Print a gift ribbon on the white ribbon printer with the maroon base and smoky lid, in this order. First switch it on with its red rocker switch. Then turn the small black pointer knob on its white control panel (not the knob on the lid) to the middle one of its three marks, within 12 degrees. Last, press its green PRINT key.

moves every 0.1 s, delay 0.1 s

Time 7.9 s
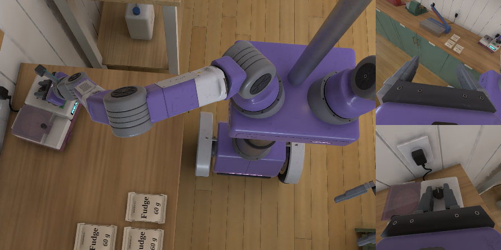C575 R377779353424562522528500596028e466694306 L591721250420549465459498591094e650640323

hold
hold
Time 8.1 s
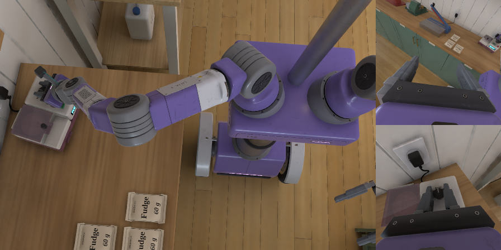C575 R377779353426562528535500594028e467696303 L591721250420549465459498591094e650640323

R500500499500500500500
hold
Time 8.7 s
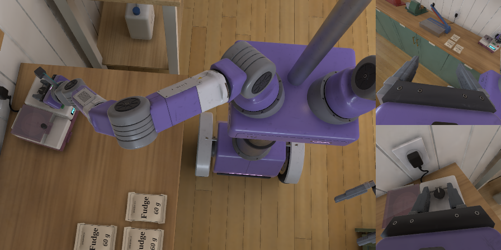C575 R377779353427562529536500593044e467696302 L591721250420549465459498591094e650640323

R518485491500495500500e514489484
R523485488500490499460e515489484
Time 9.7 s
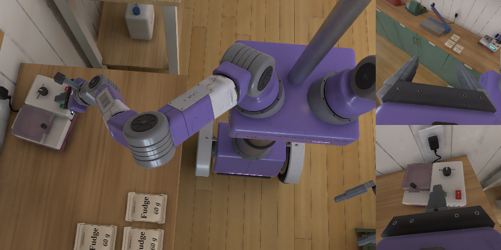C575 R395774342424564509512500599000e477690291 L591721250420549465459498591094e650640323

hold
hold
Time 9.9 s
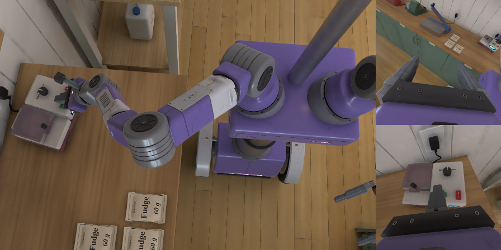C575 R395773342424564509511500599000e477690291 L591721250420549465459498591094e650640323

R497507501
R495513501
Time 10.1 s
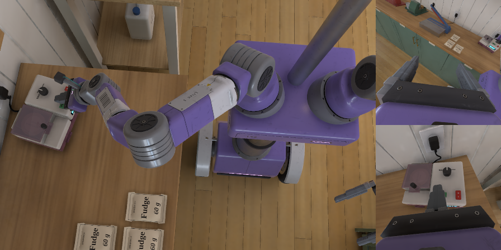C575 R395774342424564509511500599000e477690291 L591721250420549465459498591094e650640323

R496514501
R498511500
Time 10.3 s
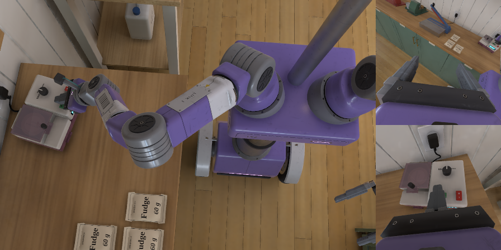C575 R394777343424564509511500599000e476693291 L591721250420549465459498591094e650640323

R500508500
R500506499
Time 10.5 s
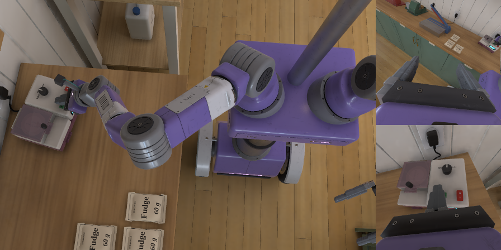C575 R393779343424564509512500599000e475695291 L591721250420549465459498591094e650640323

hold
R500503499
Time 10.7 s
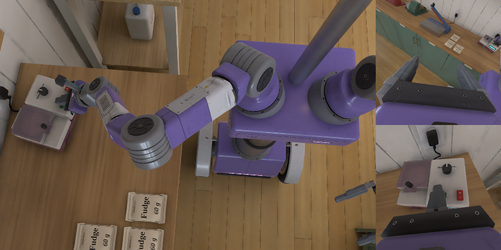C575 R393779343423564509512500599000e475696291 L591721250420549465459498591094e650640323

R500498499
R501490500500500499540
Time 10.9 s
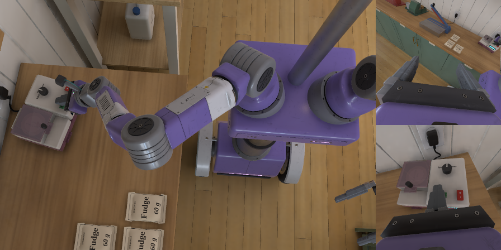C575 R393779343423564509512500599000e475696291 L591721250420549465459498591094e650640323

R504480500500500500540
R509474499500500500540
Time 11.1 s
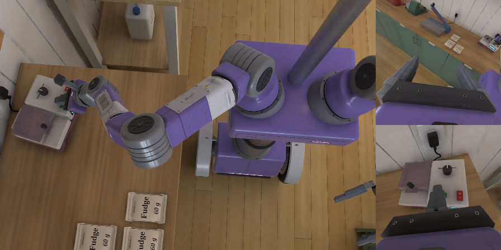C575 R394776342424564509512500599000e476694291 L591721250420549465459498591094e650640323

R516470498500500500540
R521467497500500500540
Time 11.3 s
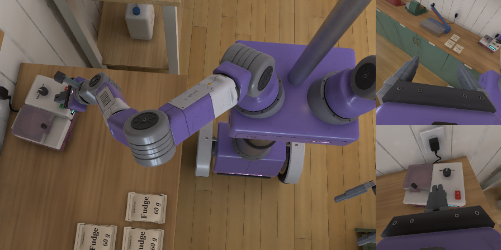C575 R396770342424564509511500599009e478688291 L591721250420549465459498591094e650640323

R526467496500500500540e525465497
R529469497500500500540e527467497
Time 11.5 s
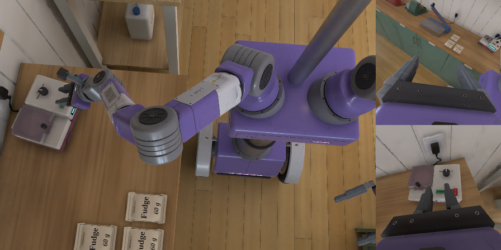C575 R401763341424564509511500599038e482681291 L591721250420549465459498591094e650640323

R527475497500500500540e525472499
R522481497500500500535e521479500
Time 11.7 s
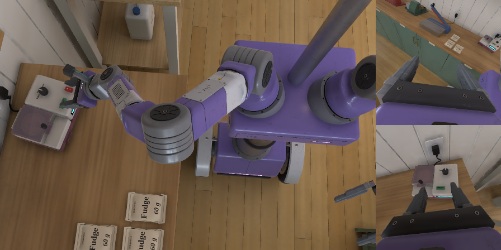C575 R408757341424564509511500599067e488673291 L591721250420549465459498591094e650640323

R512490498e513488500
Re504496500
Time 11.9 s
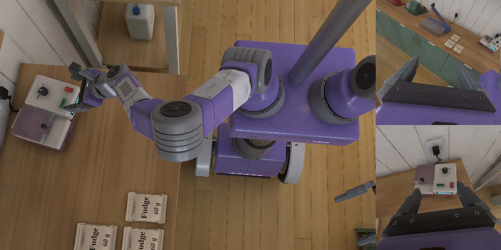C575 R412753340424564509511500599094e493669291 L591721250420549465459498591094e650640322

hold
hold
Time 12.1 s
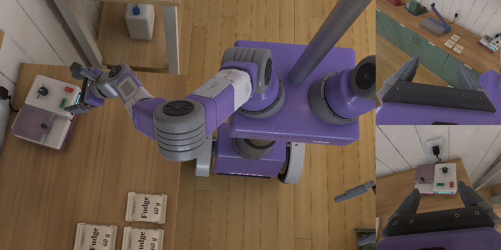C575 R412753340424564509511500599094e494667291 L591721250420549465459498591094e650640323

hold
hold
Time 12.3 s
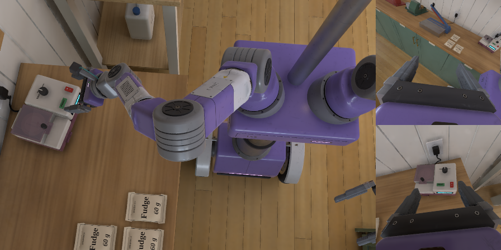C575 R412753340424564509512500599094e494668291 L591721250420549465459498591094e650639323

hold
R500500500
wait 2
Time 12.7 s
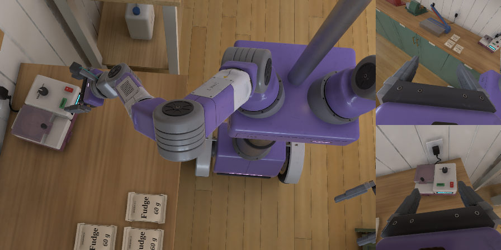C575 R412753340424564509511500599094e494668291 L591721250420549465459498591094e650640322

hold
hold
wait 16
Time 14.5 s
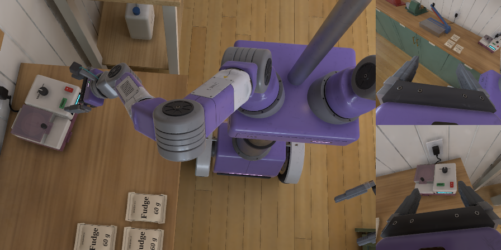C575 R412753340424564509511500599094e494668291 L591721250420549465459498591094e650640322

hold
hold
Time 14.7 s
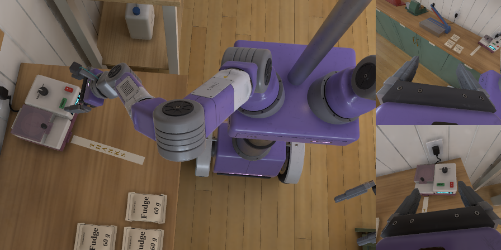C575 R412753340424564509511500599094e494668291 L591721250420549465459498591094e650640322

hold
hold
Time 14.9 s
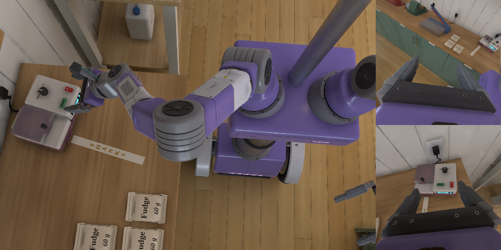C575 R412753340424564509511500599094e494668291 L591721250420549465459498591094e650640322

hold
hold
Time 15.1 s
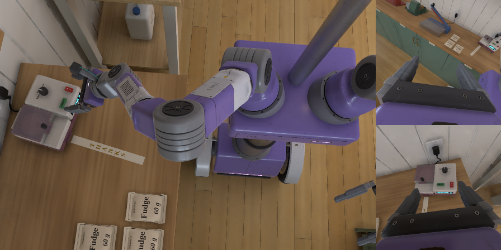C575 R412753340424564509511500599094e494668291 L591721250420549465459498591094e650640322

hold
hold
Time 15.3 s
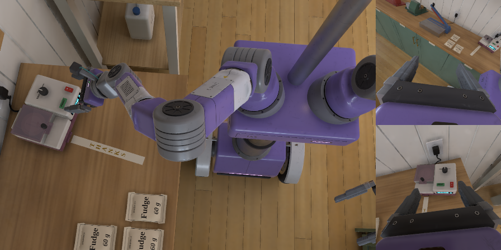C575 R412753340424564509511500599094e494668291 L591721250420549465459498591094e650640322

done
